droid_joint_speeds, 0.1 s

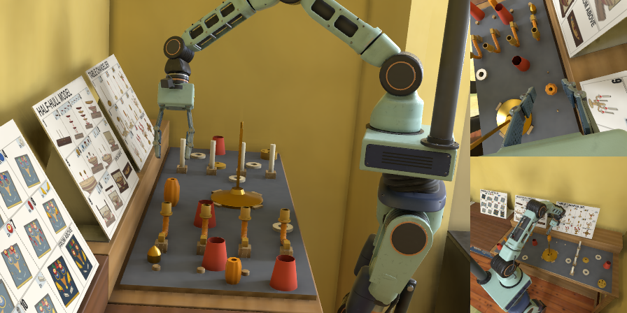R joints 1 52 5 77 22 60 64, 596 129 965, -12 39 -91, 96 27 -1, 65. Torso joints 439. Base. Camera 8 1759 1418, 24 -94 -26, -96 -26 6

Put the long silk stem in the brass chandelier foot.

[0.01, 0.12, 0.01, 0.01, 0.02, -0.12, -0.07, 0.53, 0.000, 0.000, 0.000, 0.00]
